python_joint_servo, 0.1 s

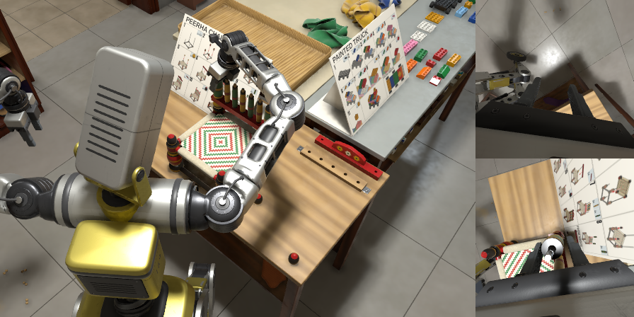R joints 105 32 -100 68 109 -74 -18, 594 -154 962, 21 27 -94, 80 -60 0, 47. L joints 129 83 -116 115 -80 99 -54, 349 379 942, 0 0 -100, 100 6 0, 54. Torso joints 319. Base. Camera -456 -288 1899, 62 4 -78, 7 -100 0
right.servo_j([1.837, 0.553, -1.748, 1.188, 1.897, -1.286, -0.315])
right.gripper.move(0.047)
left.servo_j([2.250, 1.446, -2.022, 2.016, -1.401, 1.732, -0.950])
left.gripper.move(0.054)
torso.move(0.319)
base.move(0.000, 0.000, 0.000)

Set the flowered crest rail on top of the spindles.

right.servo_j([1.848, 0.553, -1.742, 1.187, 1.900, -1.300, -0.313])
